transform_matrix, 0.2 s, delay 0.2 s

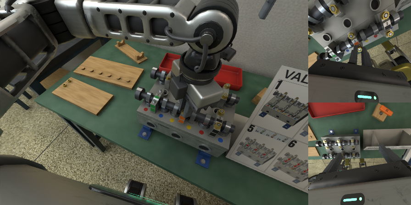R 468 -178 359, 0 0 -100, 0 -100 0, 110. L 323 -9 174, 0 0 -100, -81 -59 0, 13. Base. Head 14 53. Camera 111 18 471, 58 15 -80, 25 -97 0
right matrix: 1.000 0.000 0.000 0.468 0.000 -1.000 0.000 -0.178 0.000 0.000 -1.000 0.359; gripper: 0.110
left matrix: 0.586 -0.811 -0.002 0.323 -0.811 -0.586 -0.004 -0.009 0.002 0.004 -1.000 0.174; gripper: 0.013
base: 0.000 0.000 0.000
head: 0.252 0.931

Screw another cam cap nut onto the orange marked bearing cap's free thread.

left matrix: 0.096 -0.995 -0.001 0.323 -0.995 -0.096 -0.003 -0.009 0.003 0.001 -1.000 0.174; gripper: 0.023
